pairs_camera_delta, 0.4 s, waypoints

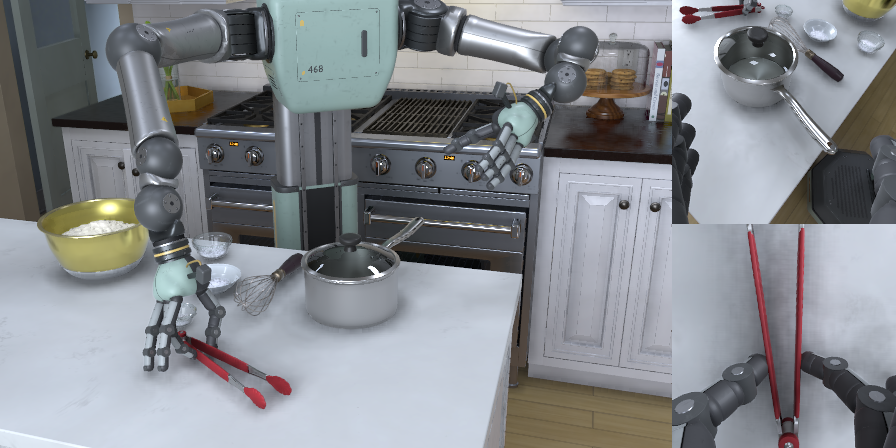R -221 197 1227, 28 96 7, -70 25 -67, 20, tips 0 -20 145, 23 85 141, 0 18 147, -23 85 141. L 252 -120 1423, -78 63 0, -32 -40 86, 126, tips 0 76 145, 23 -74 147, 0 -74 147, -23 -74 147. Camera 643, -2 -93 -36

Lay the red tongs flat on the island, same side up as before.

R: position x=+0 y=-1 z=+0 rotation rx=+0.0 ry=+0.0 rz=+0.1 grip=-2 index index_x=+0 index_y=+1 index_z=+0 ring ring_x=+0 ring_y=+1 ring_z=+0 | L: position x=+0 y=+0 z=+0
